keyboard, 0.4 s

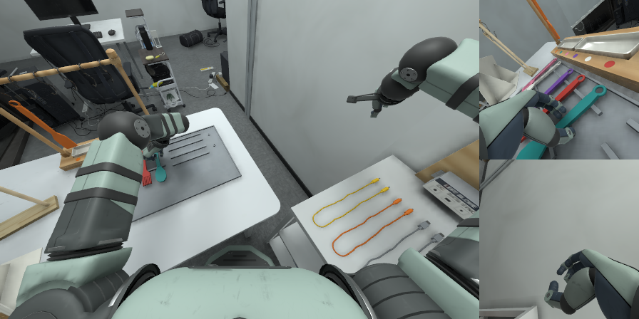R 447 346 434, 32 95 2, 46 -17 87, 7, tips 15 25 90, 15 53 92, 6 36 62, -8 34 56. L -378 587 426, -9 99 14, 91 3 42, 26, tips 13 -20 104, 20 -59 106, 5 -59 105, -8 -34 56. Base. Head 0 55. Camera 617, 0 82 57, 100 0 0

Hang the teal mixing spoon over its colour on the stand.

L> f4
